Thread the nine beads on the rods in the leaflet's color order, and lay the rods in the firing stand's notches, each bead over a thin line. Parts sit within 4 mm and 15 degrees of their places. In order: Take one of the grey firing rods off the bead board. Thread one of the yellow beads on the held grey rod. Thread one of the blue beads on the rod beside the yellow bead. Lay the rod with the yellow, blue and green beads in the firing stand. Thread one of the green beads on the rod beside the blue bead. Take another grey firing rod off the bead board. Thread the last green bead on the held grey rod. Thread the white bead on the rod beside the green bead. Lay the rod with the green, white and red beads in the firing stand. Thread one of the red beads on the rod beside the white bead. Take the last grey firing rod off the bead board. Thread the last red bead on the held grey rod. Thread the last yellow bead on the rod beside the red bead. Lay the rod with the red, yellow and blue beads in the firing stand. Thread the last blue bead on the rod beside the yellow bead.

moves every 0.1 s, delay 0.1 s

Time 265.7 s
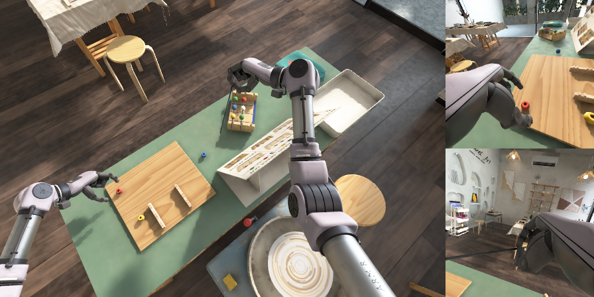C565 R505636368433575502448452571000t514539608i521550609m505544569r489540561l473539555e548623272 L393700300546588489476500403039t515490624i524417625m505456574r489460566l473462559e384634208 E500565

hold
hold
L502512504500501500500t500496500i499504500
L504523507t500493500i499507500
L505525506t500490500i499510500
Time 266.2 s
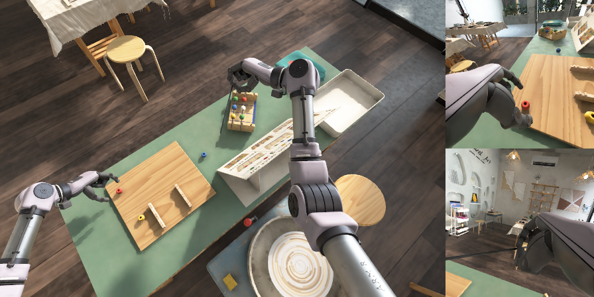C565 R505636368433575502448452571000t514539608i521550609m505544569r489540561l473539555e548623272 L393704301546588488475500403036t515489624i524418625m505456574r489460566l473462559e388636211 E500565

L502521502500500501500t500490500i499511500
L500512500t500491500i499511500
L500505500t500492500i499511500
Lt500491500i499511500
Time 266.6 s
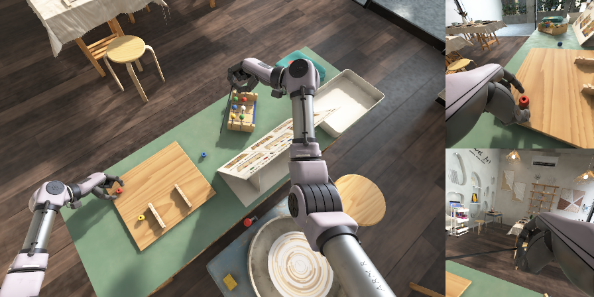C565 R505636368433575502448452571000t514539608i521550609m505544569r489540561l473539555e548623272 L394711302545588488475500403020t515479624i523430626m505456574r489460566l473462559e391639214 E500565

Lt500491500i499510500
Lt500490500i500505500
Lt500500499i500502499
Lt500496498i499506497m500500499r500500499l500500499
